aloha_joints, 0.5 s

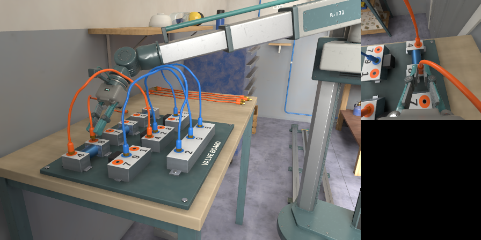R joints 46 77 185 184 45 -58 -75, 769 -555 80, 71 13 -69, 18 -98 0, 12. Torso joints 699. Base. Camera 1192 42 355, -76 -55 -34, -59 81 0
[0.808, 1.350, 0.185, 0.184, 0.793, -1.004, -1.315, 0.12, 0.699, 0.000, 0.000, 0.000]

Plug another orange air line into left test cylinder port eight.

[0.800, 1.334, 0.190, 0.190, 0.756, -1.005, -1.299, 0.00, 0.698, 0.000, 0.000, 0.000]
